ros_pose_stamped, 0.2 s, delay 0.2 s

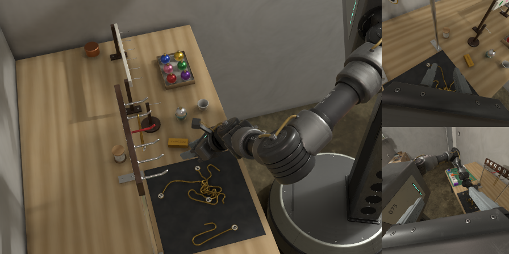R 339 -51 679, -22 88 -42, 97 26 3, 110. L 565 323 184, 67 -18 -72, -38 -92 -12, 40. Camera 366 1223 1465, 13 -61 -78, -99 -14 -5
right_pose: {position: {x: 0.3392, y: -0.0507, z: 0.6793}, orientation: {x: -0.506, y: -0.672, z: -0.340, w: 0.420}}
right_gripper: {position: 0.1100}
left_pose: {position: {x: 0.5653, y: 0.3234, z: 0.1843}, orientation: {x: 0.905, y: -0.201, z: 0.375, w: 0.015}}
left_gripper: {position: 0.0402}

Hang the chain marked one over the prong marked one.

right_pose: {position: {x: 0.3392, y: -0.0512, z: 0.6791}, orientation: {x: -0.506, y: -0.672, z: -0.340, w: 0.420}}
left_pose: {position: {x: 0.5504, y: 0.3087, z: 0.1313}, orientation: {x: 0.901, y: -0.321, z: 0.287, w: 0.056}}
